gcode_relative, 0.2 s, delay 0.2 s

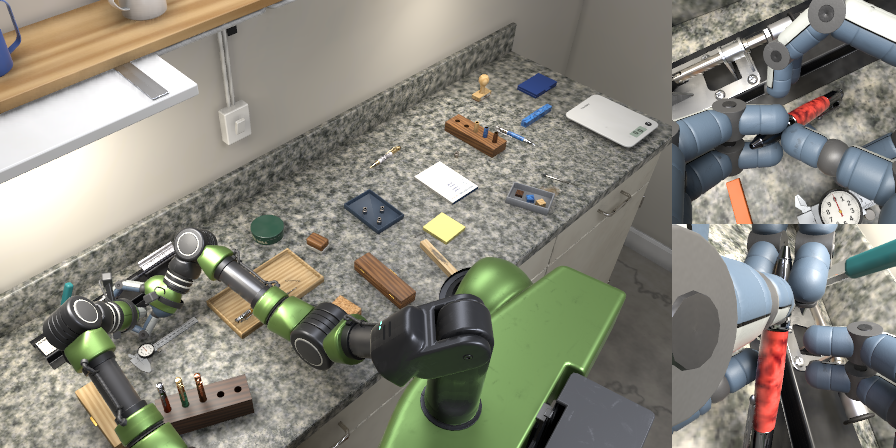R 817 -50 52, 60 74 -29, 68 -28 67, 22, tips 0 -20 130, 12 19 131, -12 19 131. L 794 -42 80, 60 -31 -74, -59 -79 -15, 0, tips 0 7 128, 12 -6 129, -12 -7 130. Base. Camera -104 412 1206, 42 -58 -70, -81 -58 -1

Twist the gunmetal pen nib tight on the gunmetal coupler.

T1 G91 G1 X-3.8 Y-2.6 Z1.0 A-1.2 B3.8 C-3.2 S21.6
